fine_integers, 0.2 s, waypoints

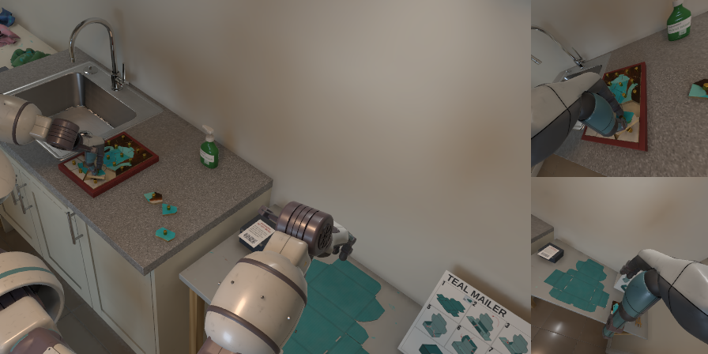R 605 -571 1356, 0 0 -100, 100 0 0, 119, tips 21 -14 152, 30 130 154, 6 130 155. L 591 385 994, 1 -3 -100, -84 -54 0, 0, tips 22 -42 153, 24 -71 156, 9 -54 85. Base. Camera -73 -968 2286, 57 49 -66, 71 -70 10
60537,-57077,135562,-22206,-22215,31,11900,2132,-1363,15190,2993,12961,15359,576,13028,15450,59066,38493,99388,27382,-15049,332,0,2248,-4248,15339,2445,-7069,15564,892,-5413,8546,0,0,0

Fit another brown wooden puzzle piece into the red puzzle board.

60552,-57101,135468,-22198,-22208,31,11900,2124,-1353,15192,2996,12954,15362,572,13022,15453,58641,40320,98987,29429,-10882,104,0,2318,-4660,15233,2519,-6573,15429,888,-5412,8622,15,-6,2
